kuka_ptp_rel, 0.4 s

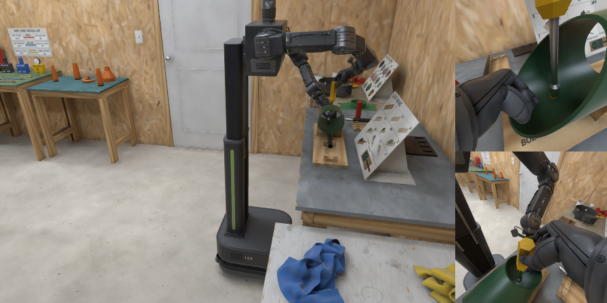R joints 96 4 -118 73 -23 69 122, 391 75 1147, -50 -20 -85, -37 93 0, 13, tips 15 22 104, 15 58 105, 5 38 52, -9 36 47, -19 36 42. L joints 35 56 -89 117 -10 -36 113, 384 110 944, 1 -51 -86, -100 2 -3, 0, tips 17 -37 68, 16 -34 102, 5 -36 63, -9 -34 55, -19 -32 50. Torso joints 923. Base. Camera 270 -1672 1595, -23 87 -43, 97 24 -3

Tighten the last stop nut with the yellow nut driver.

R: PTP_REL {A1 1.25, A2 3.49, A3 -0.72, A4 6.18, A5 0.66, A6 -7.59, A7 4.53}
R: GRIP(0.0)
L: PTP_REL {A1 -0.04, A2 -0.15, A3 0.05, A4 -0.18, A5 0.00, A6 0.03, A7 -0.03}
